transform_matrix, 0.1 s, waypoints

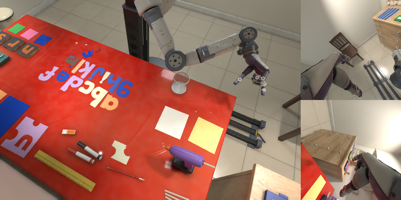R 662 -344 170, 0 -86 -50, 100 0 0, 72, tips 15 -12 123, 16 105 124, 6 44 80, -10 40 71, -21 38 68. L 623 -50 464, 0 0 -100, -100 0 0, 96, tips 15 12 123, 21 -106 124, 4 -106 125, -13 -107 122, -28 -104 102. Base. Camera 463 -912 767, -23 45 -87, 89 47 1
right matrix: 0.003 1.000 -0.001 0.662 0.503 -0.003 -0.864 -0.344 -0.864 0.002 -0.503 0.170; gripper: 0.072; thumb: 0.015 -0.012 0.123; index: 0.016 0.105 0.124; middle: 0.006 0.044 0.080; ring: -0.010 0.040 0.071; little: -0.021 0.038 0.068
left matrix: 0.001 -1.000 -0.001 0.623 -1.000 -0.001 0.000 -0.050 0.000 0.001 -1.000 0.464; gripper: 0.096; thumb: 0.015 0.012 0.123; index: 0.021 -0.106 0.124; middle: 0.004 -0.106 0.125; ring: -0.013 -0.107 0.122; little: -0.028 -0.104 0.102
base: 0.000 0.000 0.000

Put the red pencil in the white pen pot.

right matrix: 0.000 1.000 -0.004 0.662 0.509 -0.004 -0.860 -0.344 -0.860 -0.002 -0.509 0.170; index: 0.015 0.106 0.124; middle: 0.006 0.043 0.076; ring: -0.010 0.039 0.071; little: -0.022 0.038 0.062
left matrix: 0.001 -1.000 0.000 0.623 -1.000 -0.001 0.000 -0.050 0.000 0.000 -1.000 0.464
base: -0.001 0.000 0.000
